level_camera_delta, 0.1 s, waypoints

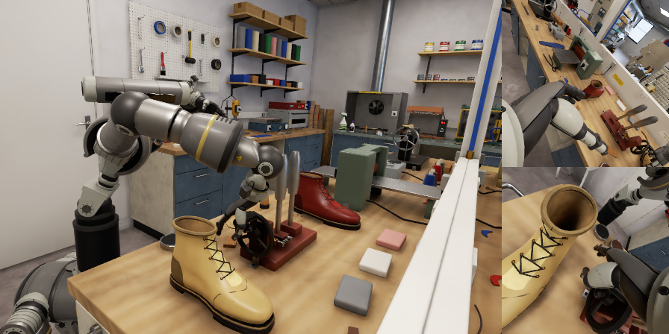R -5 332 638, 20 97 -16, -77 26 58, 52, tips 19 56 92, 22 119 84, 4 122 91, -8 27 79, -18 33 81. L -141 76 1201, 34 39 -86, -83 -30 -46, 81, tips 13 10 103, 18 -89 104, 3 -89 105, -11 -90 102, -24 -88 86. Camera 441, 1 23 97, 100 -5 0

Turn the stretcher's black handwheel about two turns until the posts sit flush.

R511505493501501501507t498494502i500502498m500503498r500499497l503498498 L502501500500500500500
